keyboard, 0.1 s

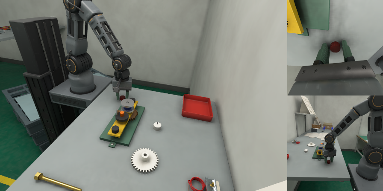R -90 460 723, 0 100 0, -100 0 -4, 38. Base. Camera 482, 3 53 85, 100 -5 0

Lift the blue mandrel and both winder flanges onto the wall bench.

> d4 r16 s13 e1 z33
